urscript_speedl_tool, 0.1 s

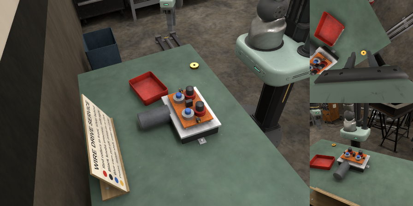R 15 443 854, 0 100 0, 27 0 96, 35. Camera 648, -8 71 70, 99 12 0

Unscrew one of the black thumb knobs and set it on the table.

speedl(in_tool([-0.123, -0.203, 0.046, -0.01, 0.00, 0.98]), a=5)
rq_move(173)
